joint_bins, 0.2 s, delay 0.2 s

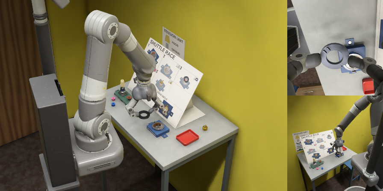R joints -33 8 1 137 -11 41 22, 352 196 933, 0 0 -100, 100 2 0, 48, tips 0 -37 159, 30 97 176, 0 34 161, -30 94 177. Torso joints 743. Camera -224 -1346 2263, 28 75 -60, 94 -35 0

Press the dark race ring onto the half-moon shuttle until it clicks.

125 129 119 126 129 130 193 54 128 128 128 128 128 128 128 128 128 128 128 128 128
